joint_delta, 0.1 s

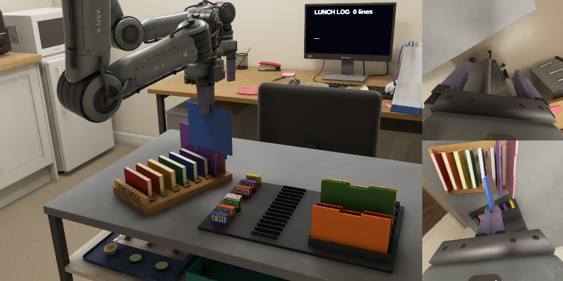R joints -10 -5 -25 115 -28 -110 119, 312 -42 1067, 0 -1 -100, 93 37 0, 4. L joints 23 4 10 75 0 -99 -11, 555 350 1048, 0 0 -100, 0 100 0, 94. Torso joints 689. Base. Camera -128 -1056 1410, 38 85 -36, 91 -42 -4

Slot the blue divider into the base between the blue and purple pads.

R518506410473527501609496
